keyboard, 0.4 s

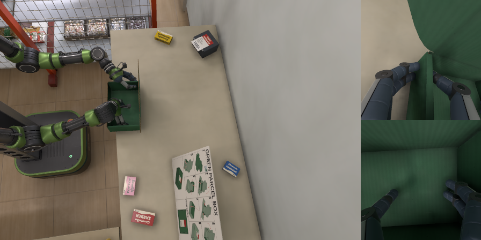R -199 1282 449, 27 96 0, 11 -3 -99, 89, tips 0 -53 146, 12 55 146, -12 51 146. L -152 1254 621, 77 62 -17, 7 -34 -94, 10, tips 0 15 143, 12 -9 143, -12 -15 145. Base. Camera 2103, 8 95 32, 100 -8 0

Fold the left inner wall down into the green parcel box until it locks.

R> z3 L> d1 f5 s3 i14 j1 x10 index 0 1 -1
